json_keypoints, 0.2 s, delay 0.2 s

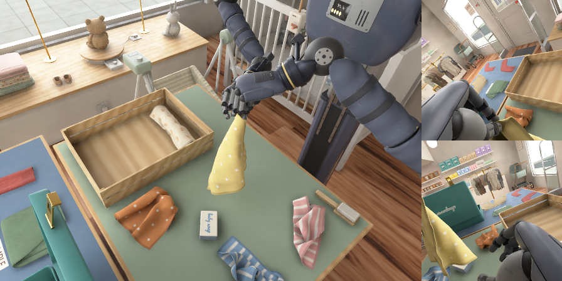R 348 -136 993, 55 70 -47, 83 -54 17, 23, tips 15 21 124, 15 73 125, 6 43 74, -10 40 66, -22 39 60. L 476 -21 1153, 20 -17 -97, -74 62 -26, 0, tips 14 -38 125, 17 -51 126, 6 -45 63, -10 -43 56, -22 -42 51. Base. Camera 872 329 1604, -46 -51 -72, -76 65 3
{"right": {"points": [282.8, -219.1, 1049.2, 330.5, -124.2, 989.5, 365.9, -147.1, 996.6], "thumb": [15.1, 20.6, 124.4], "index": [15.5, 73.5, 125.3], "middle": [5.8, 43.1, 74.0], "ring": [-10.0, 40.1, 66.0], "little": [-21.5, 39.2, 59.5]}, "left": {"points": [452.4, -0.2, 1269.0, 468.9, -14.5, 1150.6, 483.7, -26.9, 1155.8], "thumb": [14.4, -37.9, 125.0], "index": [16.6, -51.2, 125.5], "middle": [6.4, -44.8, 63.0], "ring": [-10.0, -43.4, 55.6], "little": [-21.8, -41.8, 50.7]}, "base": [0.0, 0.0, 0.000]}

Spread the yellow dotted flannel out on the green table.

{"right": {"points": [282.7, -199.1, 1047.0, 336.7, -103.6, 993.9, 369.1, -130.9, 994.8], "thumb": [15.1, 21.3, 124.3], "index": [14.9, 73.3, 125.3], "middle": [5.8, 43.2, 74.0], "ring": [-10.1, 40.2, 66.7], "little": [-21.4, 38.9, 59.7]}, "left": {"points": [452.2, -0.3, 1269.2, 468.7, -14.6, 1150.7, 483.5, -27.0, 1156.0], "thumb": [17.4, -57.3, 117.6], "index": [20.4, -32.3, 117.8], "middle": [6.4, -44.5, 63.1], "ring": [-10.2, -43.7, 55.4], "little": [-21.3, -41.3, 51.2]}, "base": [-0.1, 0.0, 0.000]}
